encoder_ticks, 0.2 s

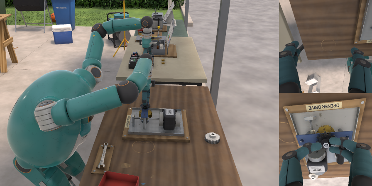R joints 137 19 -73 79 106 -94 -5, 408 156 129, -1 0 -100, -11 99 0, 16, tips 0 -17 130, 12 16 131, -12 16 131. L joints 72 134 -33 99 -53 99 -85, 349 498 237, 0 0 -100, 0 -100 0, 126, tips 0 75 145, 12 -74 147, -12 -74 147. Torso joints 352. Base. Camera 651 -1141 829, -19 88 -44, 98 21 0
3609,2259,1215,2948,3258,974,1996,16,0,-17,130,12,16,131,-12,16,131,2873,3575,1673,3179,1442,3180,1083,126,0,75,145,12,-74,147,-12,-74,147,352,0,0,2048

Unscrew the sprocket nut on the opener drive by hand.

3631,2268,1182,2951,3286,1001,2305,16,0,-17,130,12,17,131,-12,16,131,2872,3575,1673,3179,1442,3180,1084,126,0,75,145,12,-74,147,-12,-74,147,352,0,0,2048
